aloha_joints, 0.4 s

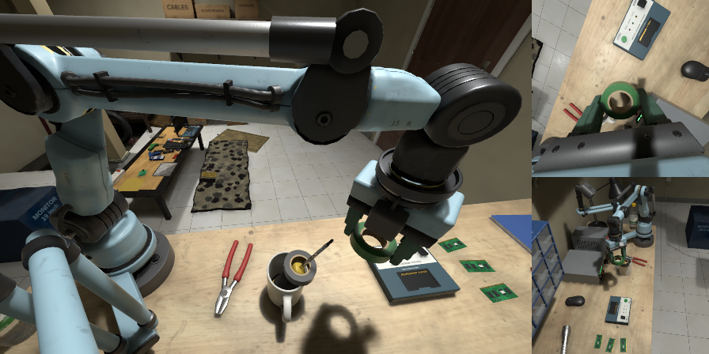R joints 55 27 91 7 85 124, 298 -379 216, 15 0 -99, 1 -100 1, 60. Camera 61 -380 477, 55 55 -63, 71 -71 0
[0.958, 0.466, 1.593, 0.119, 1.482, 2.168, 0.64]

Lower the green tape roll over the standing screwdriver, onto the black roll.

[0.931, 0.279, 1.646, 0.098, 1.471, 2.379, 0.53]
